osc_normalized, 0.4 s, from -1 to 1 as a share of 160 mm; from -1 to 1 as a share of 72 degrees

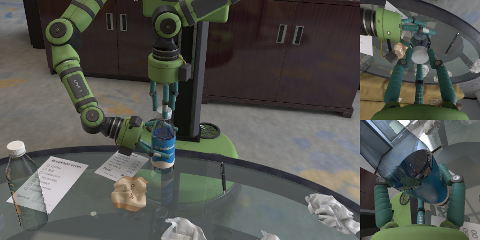R 443 5 72, 1 97 -26, 100 -1 0, 85. L 455 -13 201, 1 0 -100, -68 73 0, 38. Camera 1234 90 666, -84 -7 -54, -11 99 5

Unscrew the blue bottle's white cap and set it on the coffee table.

[0.000, 0.000, 0.000, 0.000, 0.000, 0.000, -0.55, -0.005, 0.003, 0.003, -0.001, -0.001, 0.667, 0.39]
